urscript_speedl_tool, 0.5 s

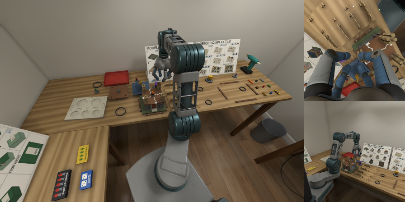R 70 521 658, 0 100 1, -96 0 -29, 38, tips 0 -28 157, 29 0 157, 0 28 157, -29 0 158. Base. Camera 706, 0 76 65, 100 0 0

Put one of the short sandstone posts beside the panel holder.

speedl(in_tool([0.029, 0.040, -0.002, 0.01, 0.00, 0.19]), a=5)
rq_move(195)
set_thumb([0.000, 0.000, 0.000])
set_index([0.000, 0.000, 0.000])
set_middle([0.000, 0.000, 0.000])
set_ring([0.000, 0.000, 0.000])
set_base([0.000, 0.000, 0.000])
